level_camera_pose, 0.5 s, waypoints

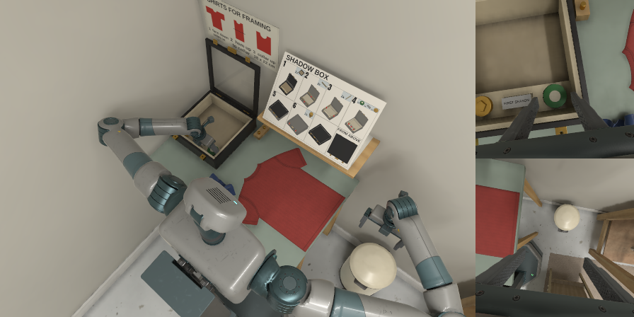R 411 1286 382, 0 100 0, 78 0 -63, 128. L -268 1478 916, 15 97 17, 76 0 -65, 72. Base. Camera 1565, -8 87 49, 100 9 0
R603822345500600500578500437128 L433869479515597517576500435072 B500500500

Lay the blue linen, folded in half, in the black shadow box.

L436848461506600507577500436104
